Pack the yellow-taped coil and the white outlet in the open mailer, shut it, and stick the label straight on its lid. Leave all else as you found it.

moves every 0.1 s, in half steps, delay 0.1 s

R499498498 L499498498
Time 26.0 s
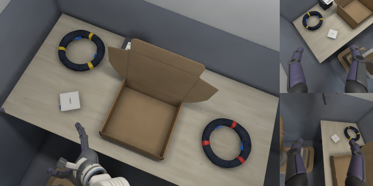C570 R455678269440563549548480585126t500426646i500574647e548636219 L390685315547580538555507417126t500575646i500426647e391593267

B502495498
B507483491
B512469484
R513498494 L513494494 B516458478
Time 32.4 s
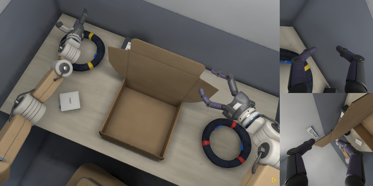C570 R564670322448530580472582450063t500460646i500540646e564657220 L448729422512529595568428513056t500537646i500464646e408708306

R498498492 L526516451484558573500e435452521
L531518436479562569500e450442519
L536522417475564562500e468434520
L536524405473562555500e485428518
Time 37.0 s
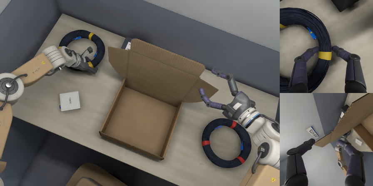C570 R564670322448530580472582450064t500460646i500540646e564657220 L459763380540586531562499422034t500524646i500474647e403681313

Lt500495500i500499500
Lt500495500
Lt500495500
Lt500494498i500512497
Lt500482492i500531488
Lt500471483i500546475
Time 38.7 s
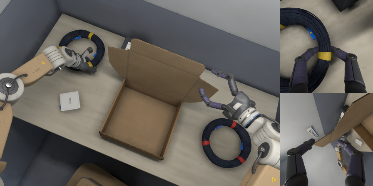C570 R564670322448530580472582450064t500460646i500540646e564657220 L459764380540587531562500421025t500516645i500475646e403681313

L498446489
L501434471
L502434447
L502428423501502502500t500472485i500551469
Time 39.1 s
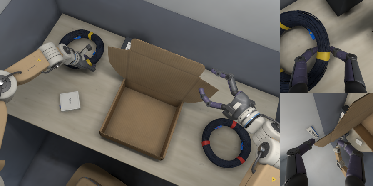C570 R564670322448530580472582450064t500460646i500540646e564657220 L458756378540587530562499422024t500514644i500473647e399675313

L504428411501504502500t500475487i500552468
L506432407503504501500
L508434403503504501500i500554466
L511436404502504503500
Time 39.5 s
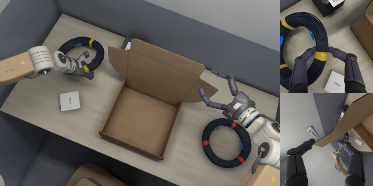C570 R564670322447530580472582450064t500460646i500540646e564657220 L459742361541586530561498421024t500512642i500471649e386666310

L516436403502504503500
L520438403t500477489
L526440404502504503500
L534444406502504503500
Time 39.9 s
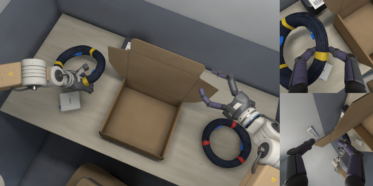C570 R564670322448530580472582450064t500460646i500540646e564657220 L462730341541586529559498419024t500512642i500471649e381659307

L543446405501504502500
L552454409502504503500e562450494
L563458412504504502500e579446491
L573466417504506502500e592454490
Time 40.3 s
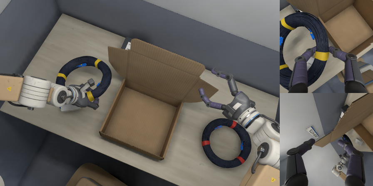C570 R564670322448530580472582450064t500460646i500540646e564657220 L472719319542587528557499418024t500512643i500471649e392647305

L579474426e599462486
L587480435503504501500e608470480
L592488443503504501500e607480476
L595494448503504501500t500477489i500553465e609490471
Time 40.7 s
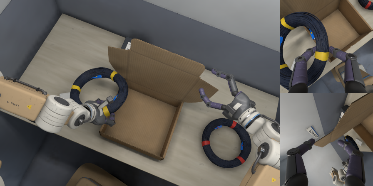C570 R564670322448530580472582450064t500460646i500540646e564657220 L490715305543587526555499416024t500512643i500472649e413641301

L597498455504504502500e606498465
L599500462504504502500e603506462
L601504466503504501500e600512457
L597506471504504500500e593516452
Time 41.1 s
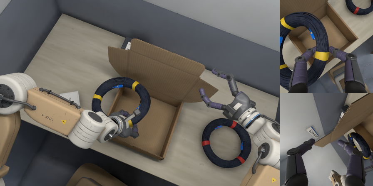C570 R565670322448530580472582450064t500460646i500540646e564657220 L511716295542587525552499415024t500513643i500472649e435642294

L589508473e584520450
L567504480504502500500e565518457
L542500488e542514469
L518498496t500478490i500553464e523508481
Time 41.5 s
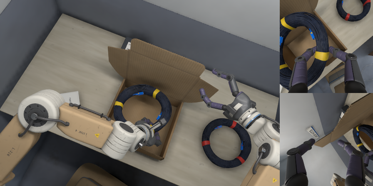C570 R565670322448530580472582450064t500460646i500540646e564657220 L529718290543587524551499414024t500513643i500472649e448645285

Le511502491
hold
L496494500506500501500
L496494500
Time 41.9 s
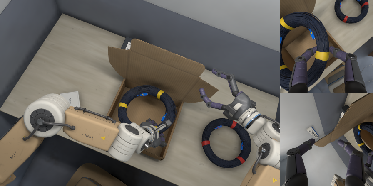C570 R565670322448530580472582450064t500460646i500540646e564657220 L531719290544587524551498414025t500514644i500473648e449646285

hold
L494494499506500501500
L494508501i500553463
L493530504505500504500
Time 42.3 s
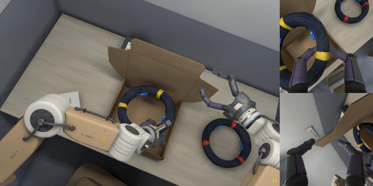C570 R565670322448530580472582450064t500460646i500540646e564657220 L531719290544586525551500414025t500514644i500473648e449646285

L493556507
L493578504
L493588504
L494590501
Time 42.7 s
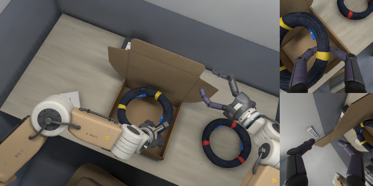C570 R565670322448530580472582450064t500460646i500540646e564657220 L530734292543587525551500414025t500514644i500473648e451655288

L494580499
L494566499
L494554499
L494548499
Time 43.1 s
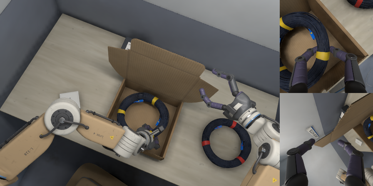C570 R565670322448530580472582450064t500460646i500540646e564657220 L530749292543587525551500414025t500514644i500473648e453664289

L494544499
L496538500t500475488i500552462
L497528499499500498500t500486495i500531487
L496510498t500498499i500498501
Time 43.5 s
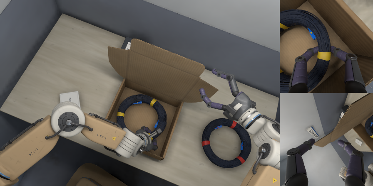C570 R565670322448530580472582450064t500460646i500540646e564657220 L530761292543587526550501414025t500517646i500476646e455672289

Lt500500498i500496501
Lt500501498i500494501
Lt500511500i500490500
Lt500515500i500491499
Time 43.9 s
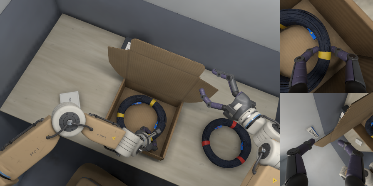C570 R565670322448530580472582450064t500460646i500540646e564657220 L530762292543587525551500414032t500519645i500471648e455672289

Lt500511501i500498499
hold
Li500503500
hold
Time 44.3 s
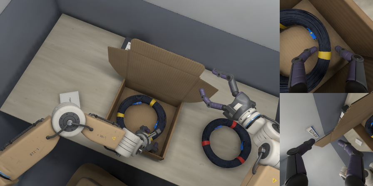C570 R565670322448530580472582450064t500460646i500540646e564657220 L530762292543587525551500414049t500532646i500467647e455672289

L497498499
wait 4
L496498500
hold
L496498500
L496498500
hold
L497494499
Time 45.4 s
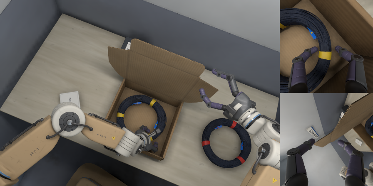C570 R565670322448530580472582450064t500460646i500540646e564657220 L529762292543587525551500414048t500532646i500468647e454672289

L497472499
L497446499
L497416499
L493400500t500503500i500497500
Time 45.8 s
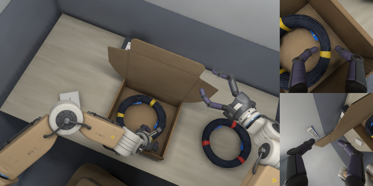C570 R565670322448530580472582450064t500460646i500540646e564657220 L529755292543587525551500414048t500532646i500468647e454669290

L479400508500492500500
L460416520498484501500t500506500i500495500
L437444532498474501500t500504500i500496500
L418470542498466501500t500505500i500494500
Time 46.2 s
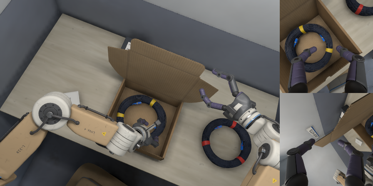C570 R565670321447530580472582450064t500460646i500540646e564657220 L522735297540587529560499420058t500538646i500464647e446654292

L410484544497462502500t500504500
L407488543498462504500t500505500i500494500
L404492543498462504500t500504500
L404498538497462502500t500505500i500495500e455486518
